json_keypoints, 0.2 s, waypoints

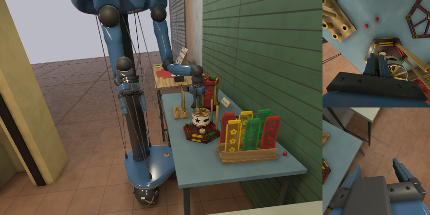R 424 -427 1097, 44 -27 -85, -18 -96 22, 94. L 461 88 933, 0 -1 -100, 100 -3 0, 13. Base. Camera 1017 -905 1447, -60 68 -42, 77 63 -9
{"right": {"points": [370.4, -393.8, 1199.7, 433.8, -371.9, 1085.1, 413.6, -481.3, 1109.6]}, "left": {"points": [460.6, 89.1, 1052.6, 477.2, 87.8, 932.7, 444.2, 88.9, 932.6]}, "base": [0.0, 0.0, 0.000]}

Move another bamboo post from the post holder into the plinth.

{"right": {"points": [370.6, -393.6, 1199.8, 434.0, -371.6, 1085.2, 413.8, -481.1, 1109.7]}, "left": {"points": [460.5, 89.4, 1051.4, 484.7, 87.7, 931.4, 436.8, 89.3, 931.3]}, "base": [-0.1, 0.1, 0.000]}
